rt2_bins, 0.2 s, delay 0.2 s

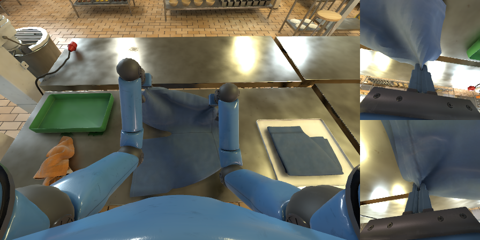R 590 -181 143, 48 0 -87, 0 100 0, 5. L 622 168 239, 54 -1 -84, 1 100 0, 4. Base. Head 0 57. Camera 100 0 743, 54 0 -84, 0 -100 0

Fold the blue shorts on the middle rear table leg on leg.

0 123 128 128 128 116 128 255 112 128 134 128 119 128 255 128 128 128 128 128
